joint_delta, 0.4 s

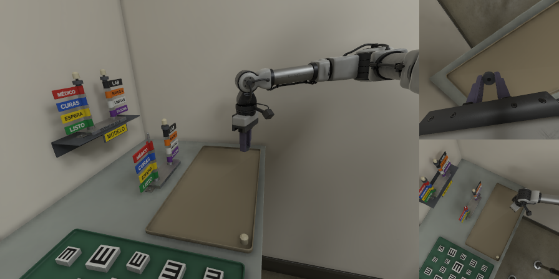R joints 60 90 -95 113 -92 85 -144, 695 -33 78, 0 0 -100, -29 96 0, 25. Torso joints 658. Camera 256 467 381, 73 -57 -38, -63 -78 -5

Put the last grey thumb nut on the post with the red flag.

R353539553414559540503475
